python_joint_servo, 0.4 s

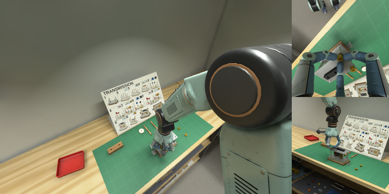R joints -12 20 124 -4 29 -32, 372 81 88, 0 0 -100, 69 72 0, 19, tips 0 -17 132, 15 9 132, -15 8 133. Torso joints 269. Base. Camera 57 201 724, 75 -8 -66, -11 -99 0
arm.servo_j([-0.205, 0.346, 2.156, -0.061, 0.499, -0.553])
arm.gripper.move(0.019)
arm.move_thumb(0.000, -0.017, 0.132)
arm.move_index(0.015, 0.009, 0.132)
arm.move_middle(-0.015, 0.008, 0.133)
torso.move(0.269)
base.move(0.000, 0.000, 0.000)

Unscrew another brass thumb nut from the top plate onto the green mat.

arm.servo_j([-0.206, 0.346, 2.156, -0.063, 0.501, 0.418])
arm.gripper.move(0.018)
